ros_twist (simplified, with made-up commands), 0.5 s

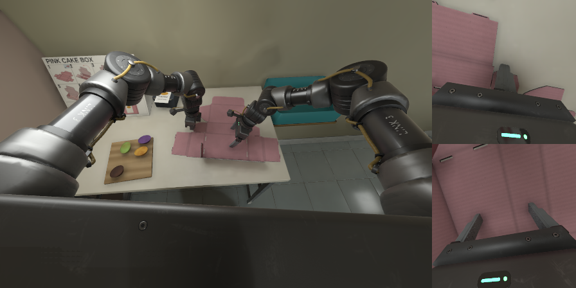R 546 -59 17, 2 38 -92, 100 -6 0, 100. L 594 158 13, 1 12 -99, 100 -2 0, 0. Base. Head 3 60. Camera 112 6 683, 50 2 -87, 5 -100 0

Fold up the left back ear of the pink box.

right_twist: {linear: {x: 0.000, y: 0.000, z: 0.000}, angular: {x: 0.00, y: 0.00, z: 0.00}}
right_gripper: {position: 0.100}
left_twist: {linear: {x: 0.001, y: -0.006, z: 0.027}, angular: {x: 0.00, y: 0.00, z: 0.00}}
left_gripper: {position: 0.000}
cmd_vel: {linear: {x: 0.000, y: 0.000}, angular: {z: 0.000}}
head: {pan: 0.00, tilt: 0.00}
